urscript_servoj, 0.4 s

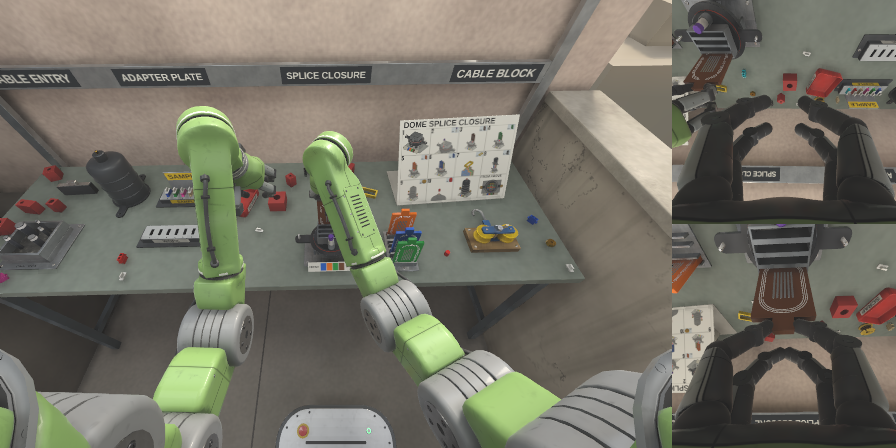R joints -25 23 30 71 28 -118 -30, 657 17 1044, 50 0 -86, -2 100 0, 19, tips 18 -18 146, 18 17 146, -18 6 145, -18 -5 146. L joints -2 2 57 85 62 -152 -26, 584 189 1132, 50 0 -87, 0 100 0, 29, tips 18 23 147, 18 -22 146, -18 -22 146, -18 22 146. Torso joints 762. Base. Head 0 52. Camera 109 1 1601, 61 0 -79, 0 -100 0
servoj([-0.4426, 0.4061, 0.5204, 1.2390, 0.4819, -2.0630, -0.5240]) # right
rq_move(217) # right
set_thumb([0.018, -0.018, 0.146]) # right
set_index([0.018, 0.017, 0.146]) # right
set_middle([-0.018, 0.006, 0.145]) # right
set_ring([-0.018, -0.005, 0.146]) # right
servoj([-0.0266, 0.0314, 1.0016, 1.4858, 1.0890, -2.6520, -0.4474]) # left
rq_move(197) # left
set_thumb([0.018, 0.023, 0.147]) # left
set_index([0.018, -0.022, 0.146]) # left
set_middle([-0.018, -0.022, 0.146]) # left
set_ring([-0.018, 0.022, 0.146]) # left
set_torso([0.762])
set_base([0.000, 0.000, 0.0000])
set_head([-0.0005, 0.9086])

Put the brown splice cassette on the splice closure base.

servoj([-0.4419, 0.3985, 0.5042, 1.2376, 0.4625, -2.0269, -0.5398]) # right
rq_move(248) # right
set_thumb([0.018, -0.007, 0.142]) # right
set_index([0.018, 0.001, 0.140]) # right
set_middle([-0.018, -0.009, 0.138]) # right
set_ring([-0.018, 0.010, 0.138]) # right
set_index([0.018, -0.023, 0.147]) # left
set_middle([-0.018, -0.022, 0.147]) # left
set_ring([-0.018, 0.022, 0.147]) # left
